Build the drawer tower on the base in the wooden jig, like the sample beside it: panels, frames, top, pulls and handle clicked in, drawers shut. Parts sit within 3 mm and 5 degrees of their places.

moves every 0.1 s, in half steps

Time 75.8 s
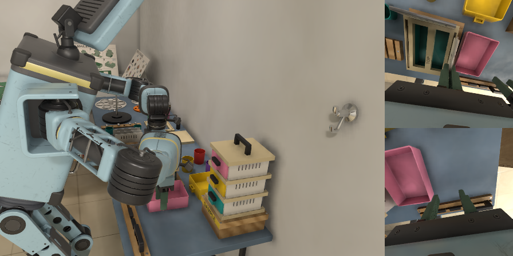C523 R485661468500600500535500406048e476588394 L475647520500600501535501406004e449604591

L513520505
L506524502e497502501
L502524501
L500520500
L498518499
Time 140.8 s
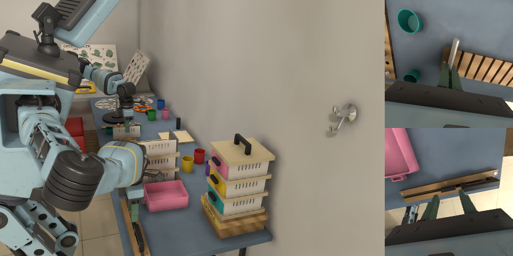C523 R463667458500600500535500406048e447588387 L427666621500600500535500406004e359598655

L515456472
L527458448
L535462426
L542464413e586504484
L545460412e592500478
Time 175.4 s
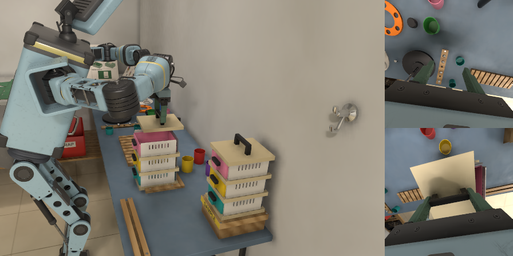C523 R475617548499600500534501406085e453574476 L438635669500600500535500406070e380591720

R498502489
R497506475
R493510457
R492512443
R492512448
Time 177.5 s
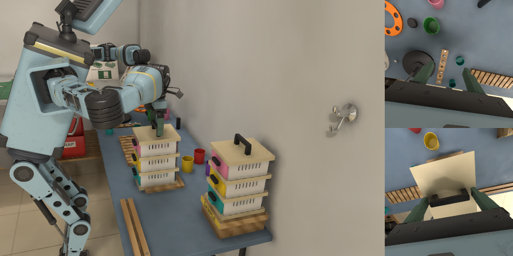C523 R473624535500600500534500406102e443579465 L438635669500600500535500406070e380591720

hold
R511500504
R526502510
R547504518
R562506524e531490531
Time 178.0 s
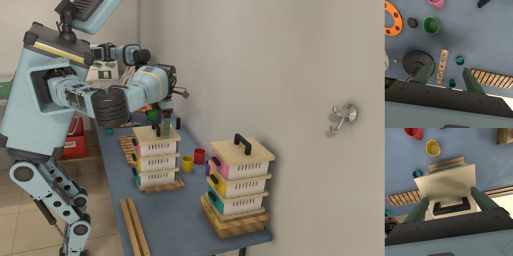C523 R480624537500600500534500406102e446579468 L438635669500600500535500406070e380591720

R556508522e526492527
R543508517501500498500
R523516507
R508524501
R500526500500500500500
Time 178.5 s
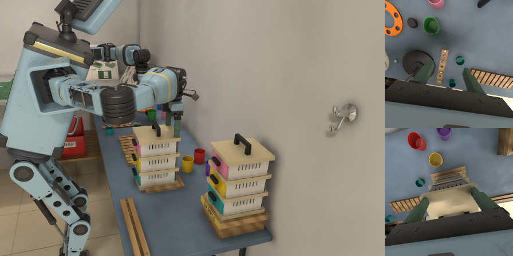C523 R488627540501600500534500406102e451578473 L438635669500600500535500406070e380591719

R500532500499500502500
hold
hold
R500514500
R499498497
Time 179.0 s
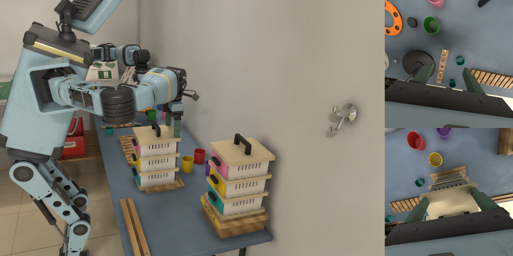C523 R488627540500600500534500406102e451579473 L438636669500600500535500406070e380591719

R499482485
R499468470
R495464440
R495464414
R496464400
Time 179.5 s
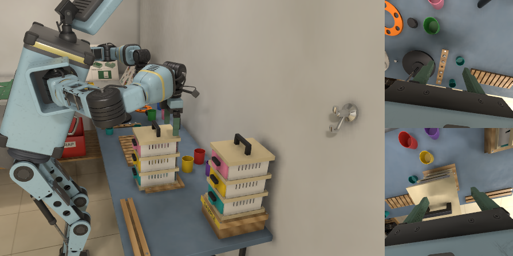C523 R487619525500600500534500406102e444578466 L438635669500600500535500406070e380591720

R495464397
R497466398
R496468404
R498476428
R498484456
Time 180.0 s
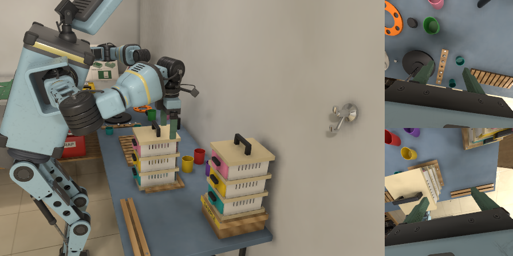C523 R486611501500600501534501406102e430580455 L438635669500600500535500406070e380591720

R500492478
R501498492
R501500496
hold
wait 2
R499500502
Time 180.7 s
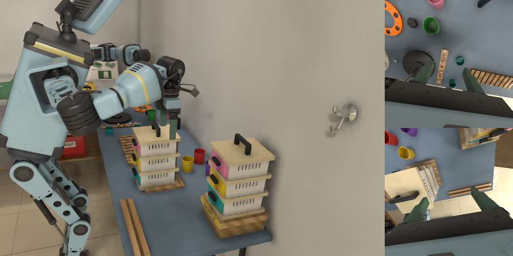C523 R486610499500600500534500406102e429580454 L438635669500600500535500406070e380591720

hold
hold
hold
hold
hold
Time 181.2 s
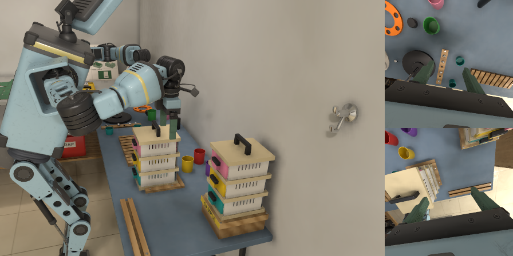C523 R486610499500600500534500406102e429580454 L438635669500600500535500406070e380591720

hold
hold
hold
hold
hold
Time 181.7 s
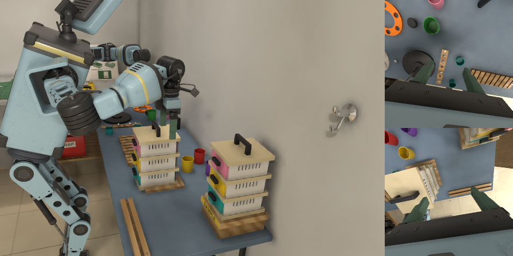C523 R486610499500600500534500406102e429580454 L438635669500600500535500406070e380591720

done
